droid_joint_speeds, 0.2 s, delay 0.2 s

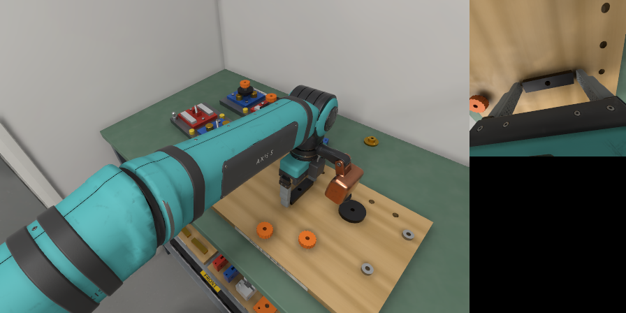R joints -14 7 96 0 77 96, 708 164 34, -1 0 -100, 99 15 -1, 100. Camera 359 -126 560, 38 63 -68, 81 -58 -8

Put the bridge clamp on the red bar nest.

[0.00, 0.01, -0.02, 0.00, 0.03, 0.00, 0.51]
